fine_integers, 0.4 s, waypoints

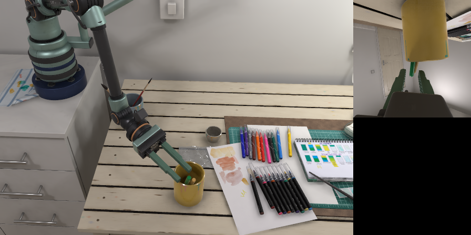R 399 438 877, 66 72 -20, -70 69 18, 26. Camera 868 447 1462, -75 -3 -66, -5 100 0
39853,43771,87685,-5799,17414,7302,2572

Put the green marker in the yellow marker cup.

39708,43613,88109,-5801,17434,7285,2571
